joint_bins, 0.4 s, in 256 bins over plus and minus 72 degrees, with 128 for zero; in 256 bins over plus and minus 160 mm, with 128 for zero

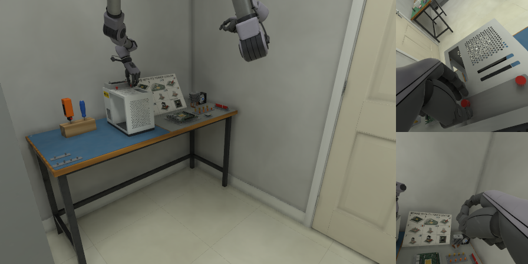R joints -7 21 136 62 -65 -6, 418 -141 1331, 13 60 -79, 75 46 47, 0, tips 33 78 95, 26 110 121, 5 40 64, -11 38 58, -27 36 55. L joints 24 27 49 48 -92 -128, 418 469 1026, 8 15 -98, 29 94 17, 21, tips 15 -28 124, 22 -63 125, 5 -64 125, -11 -40 61, -27 -37 56. Torso joints 802. Base. Camera -925 -478 1353, 87 31 -38, 34 -94 1

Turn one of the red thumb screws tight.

128 128 128 128 128 128 0 128 128 128 128 128 128 128 128 128 128 128 128 128 128 128 103 138 158 156 160 182 51 128 128 128 128 128 128 128 128 128 128 128 130 128 128 129 128 128 128 128
